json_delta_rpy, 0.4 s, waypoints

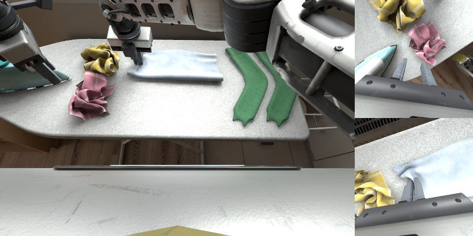R 501 128 894, 14 1 -99, -5 -100 -1, 6. L 370 309 992, 0 -1 -100, -82 -57 1, 37. Base. Head 0 66. Camera 99 0 1326, 41 0 -91, 0 -100 0

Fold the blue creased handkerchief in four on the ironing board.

{"right": {"position": {"x": 0.0, "y": -4.9, "z": -3.9}, "rotation": {"roll": -0.3, "pitch": 0.1, "yaw": 0.0}, "grip": 0.00}, "left": {"position": {"x": 0.4, "y": -0.1, "z": -0.2}}, "base": {"forward": 0.0, "left": -0.1, "turn_left": 0.0}}
